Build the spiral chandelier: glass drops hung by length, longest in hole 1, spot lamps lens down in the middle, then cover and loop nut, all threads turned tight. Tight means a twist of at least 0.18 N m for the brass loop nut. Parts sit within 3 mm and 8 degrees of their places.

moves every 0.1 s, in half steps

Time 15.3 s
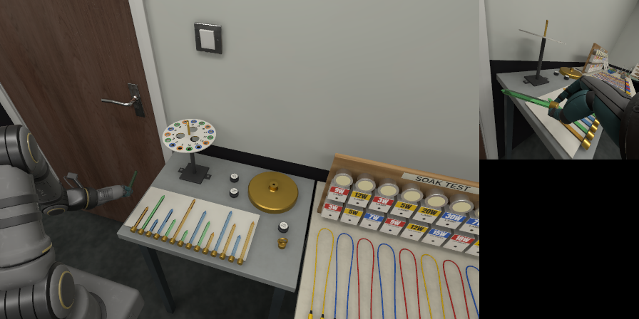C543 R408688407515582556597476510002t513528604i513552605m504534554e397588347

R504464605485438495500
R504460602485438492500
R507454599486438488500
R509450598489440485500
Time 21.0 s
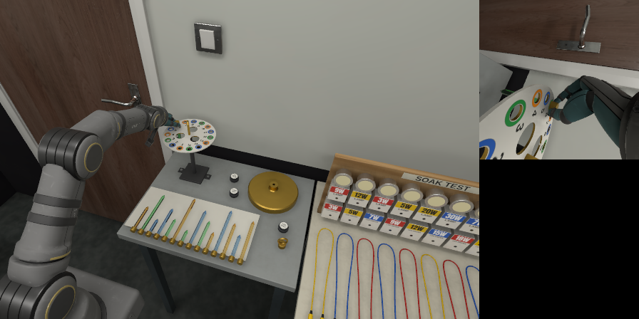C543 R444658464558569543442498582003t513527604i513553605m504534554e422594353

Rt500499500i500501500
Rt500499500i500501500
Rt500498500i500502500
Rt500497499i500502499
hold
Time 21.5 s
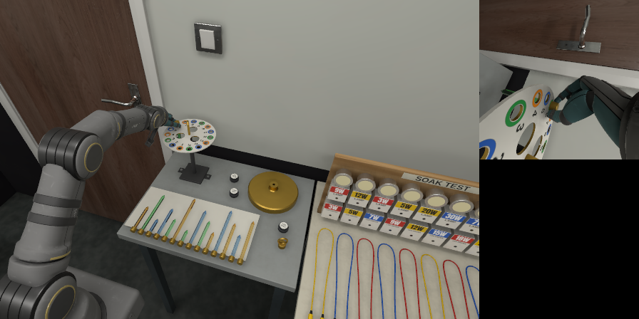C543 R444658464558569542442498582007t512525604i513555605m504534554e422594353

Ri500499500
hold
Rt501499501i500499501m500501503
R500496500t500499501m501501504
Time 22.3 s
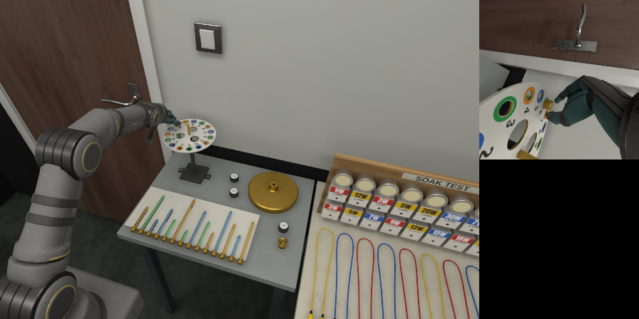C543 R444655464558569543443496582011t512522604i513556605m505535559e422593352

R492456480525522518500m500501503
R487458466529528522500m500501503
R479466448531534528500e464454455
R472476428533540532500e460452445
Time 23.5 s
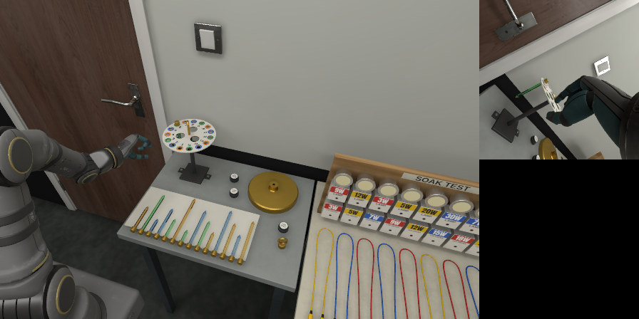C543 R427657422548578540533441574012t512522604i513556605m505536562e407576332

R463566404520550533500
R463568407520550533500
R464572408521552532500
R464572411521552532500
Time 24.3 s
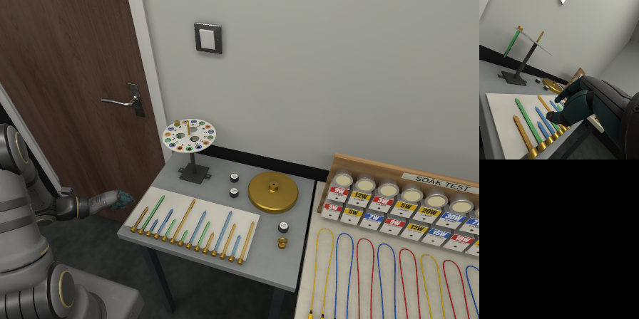C543 R414682389540584536586452518012t512522604i513556605m505536562e397584342

R472572428529556531500
R475570441531558531500
R483562458529550528500
R492546477523538522500
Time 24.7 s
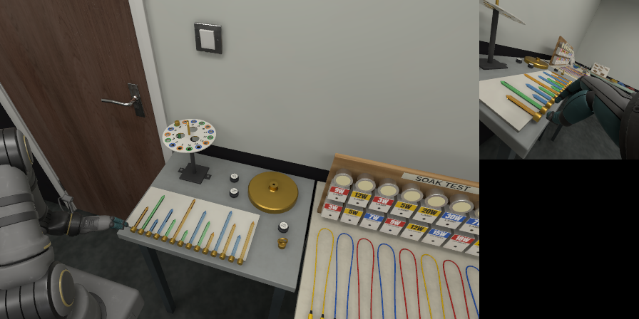C543 R410694379537584539593468480012t512522604i513556605m505536562e392591349

R499528490516524515500
R501514499510514507500
R503506500
hold
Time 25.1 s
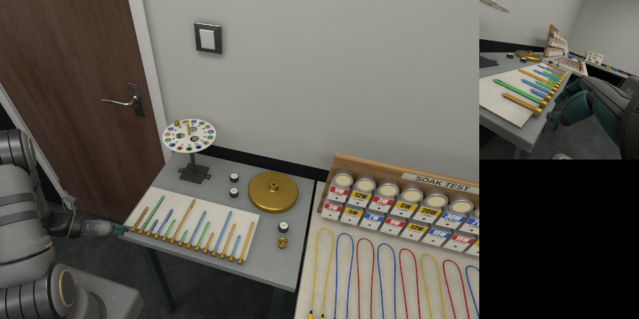C543 R410697378537583541592474471012t512522604i513556605m505536562e392593351

hold
R501500501
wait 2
R510510507509496498500
R516520515519492496500
R520532522524490494500
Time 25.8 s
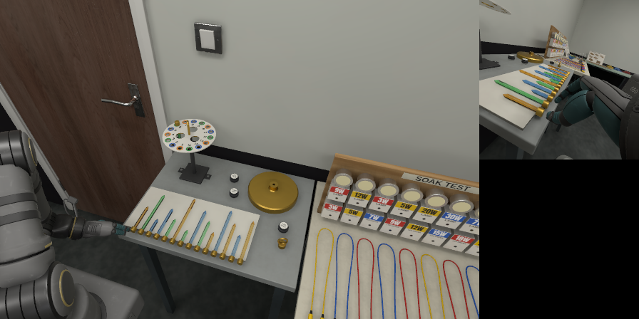C543 R411699380537581545592474471012t512522604i513556605m505536562e391595352

R519536523523490492500
R513538520517492495500
R508532514
R504524510
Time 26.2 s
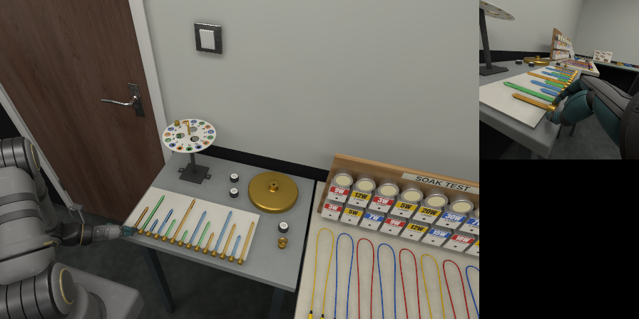C543 R414705384537574556593474473012t512522604i513556605m505536562e387603356

R500516506
R498508504
hold
hold
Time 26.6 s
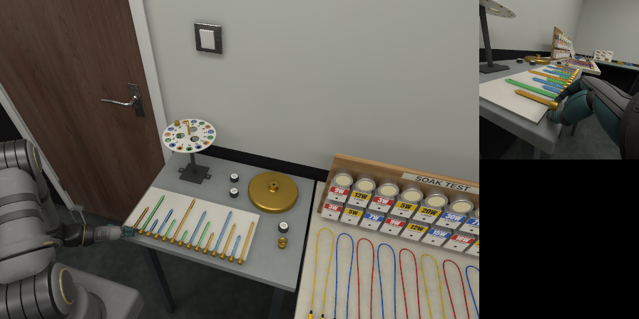C543 R413707385537574556593474473010t513523604i513557605m505536562e387604357

hold
Rt500501500
Rt500503500
hold
Rt500503500
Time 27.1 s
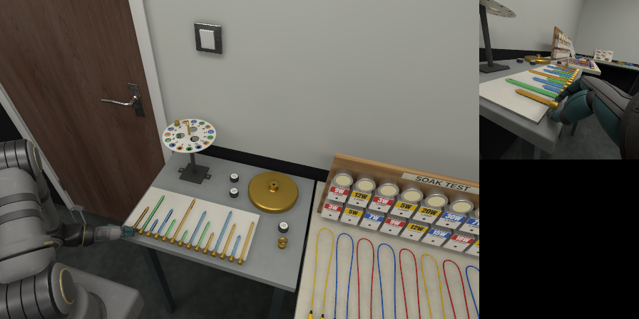C543 R413707385537574556593474473008t513526604i513557605m505536562e387605357

Rt500503500
Rt500503500
Rt500503500
Rt500501500
R503500500t500509497i501489497m500500499
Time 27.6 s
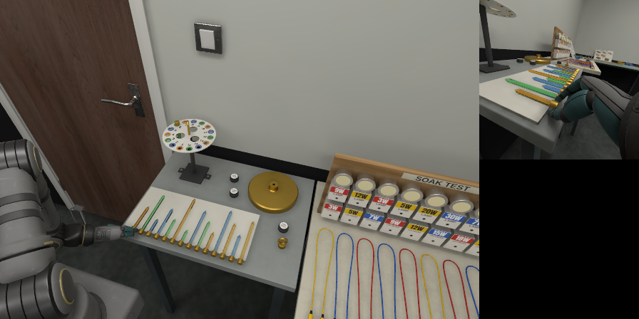C543 R413707385537574556593474473005t513528604i513557605m505536562e387605357

Rt501520492i503478492m500500498
Rt503527486i505471486m500500497
Ri505472487m500500497
Rt503527487m500500497
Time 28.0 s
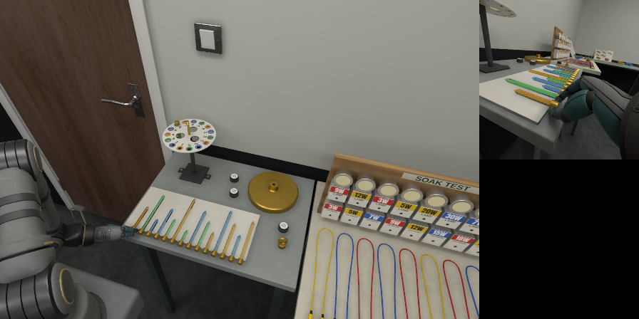C543 R413707385537574556593474473002t513531604i513554605m505536560e387605357

Rt503526487m500500497
hold
Rm500500497
Rm499498497
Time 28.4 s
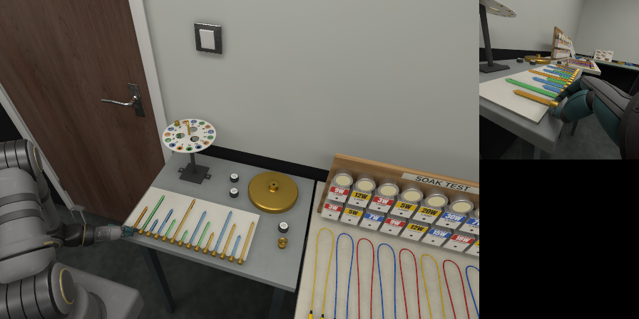C543 R413707385537574556593474473002t513531604i514554605m505536556e387605357

hold
hold
hold
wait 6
R501492499
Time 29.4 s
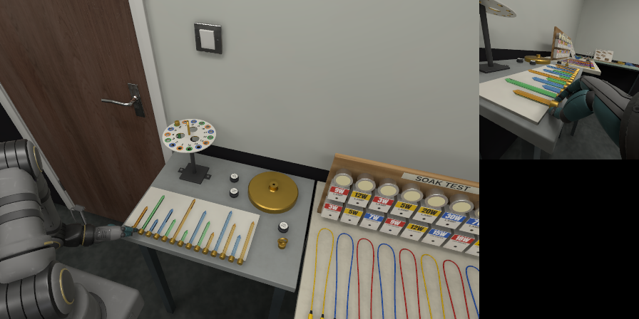C543 R413707385537574556593474473001t513531604i514554605m504534554e387605357

R501484499
R501474501
R503464503500498500500
R504446510496496498500
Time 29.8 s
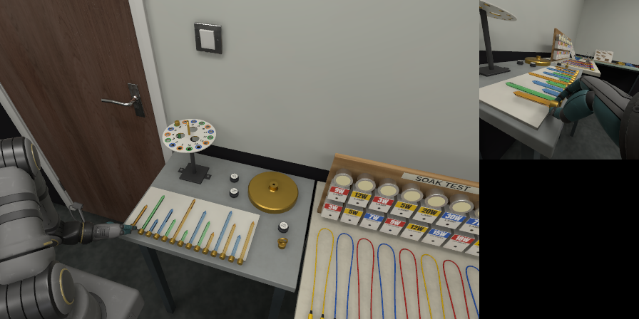C543 R413703385537574556593474473001t513531604i514554605m504534554e388601355

R505430517490490498500
R507426537483482497500
R509430554479474495500
R511436577472466493500
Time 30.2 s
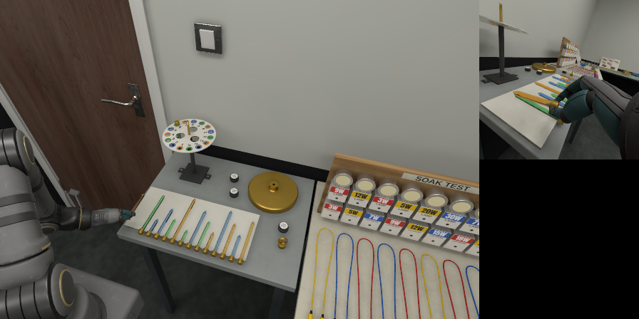C543 R414691390533578553594471485001t513531604i514554605m504534554e393590348

R513438594469458490500
R513438605468452489500
R516438608472448488500
R517434610475448485500
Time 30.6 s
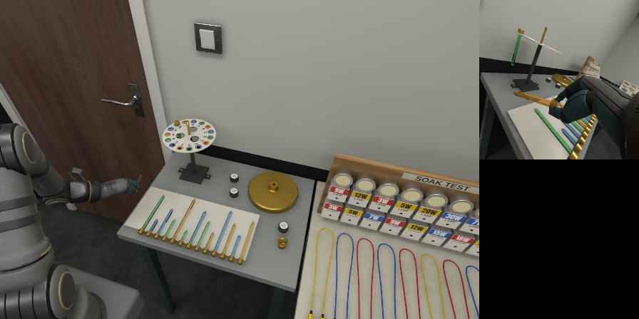C543 R416680408524586545592465517001t513531604i514554605m504534554e400584343

R520432607477448484500
R521428606480448481500
R526426604484448480500
R529422599487448477500
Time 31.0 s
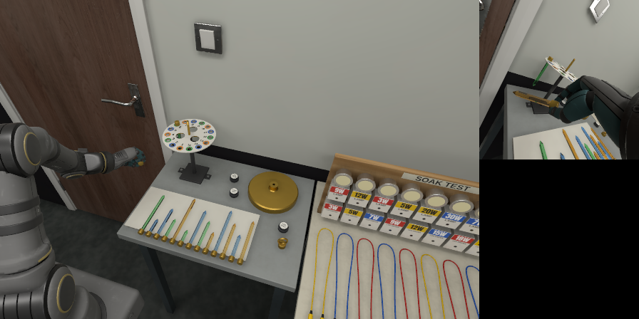C543 R419668427521589540577460549001t513531604i514554605m504534554e405581340

R532420596490448474500
R535416591490448471500
R536416586491448470500
R541414579491450467500
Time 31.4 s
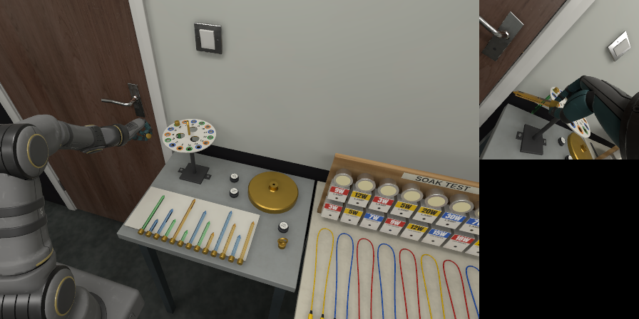C543 R425653443524588541550453573001t513531604i514554605m504534554e408580339

R542416572493450466500
R545418567491450464500
R549420561492450461500
R552424553492450459500
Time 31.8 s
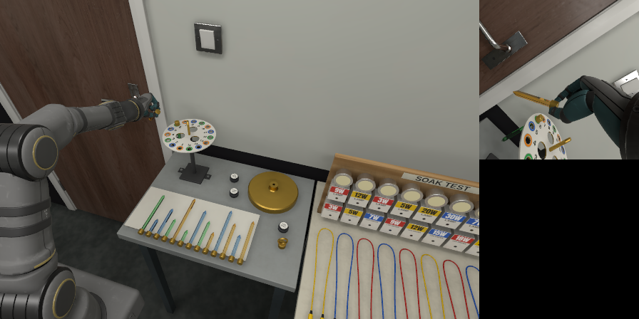C543 R433639456530585544514451586001t513531604i514554605m504534554e412581340

R558428545492452459500
R559438535490452457500
R564444528489452456500
R570458520488452454500
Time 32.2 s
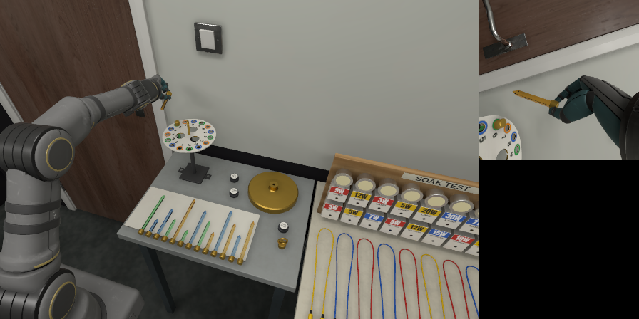C543 R443627463538578549475458587001t513531604i514554605m504534554e417583343

R575468513486454453500
R579484503485454454500
R584498496485456454500
R590516488485456454500
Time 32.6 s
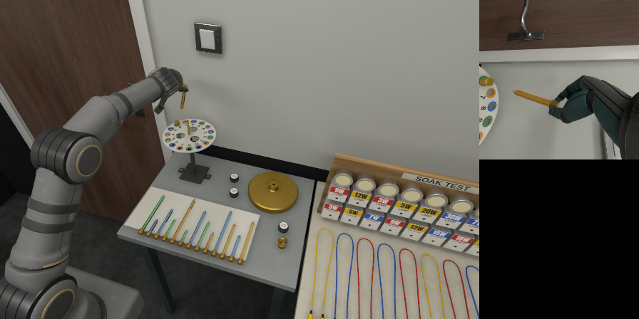C543 R457623464545571554441478578001t513531604i514554605m504534554e427588346

R588532484486458458500
R571540486489466467500
R548540491492478480500
R523528495496490490500
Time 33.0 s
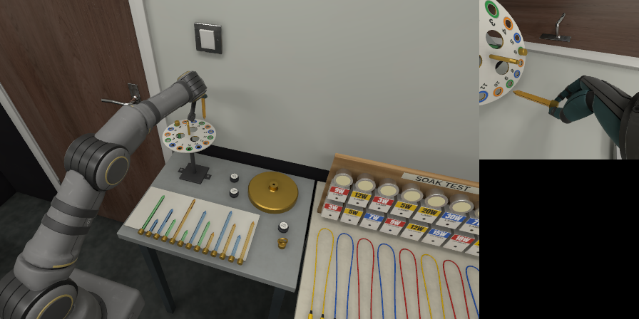C543 R471629462548565559423498564001t513531604i514554605m504534554e436595349

R510518496
hold
hold
hold
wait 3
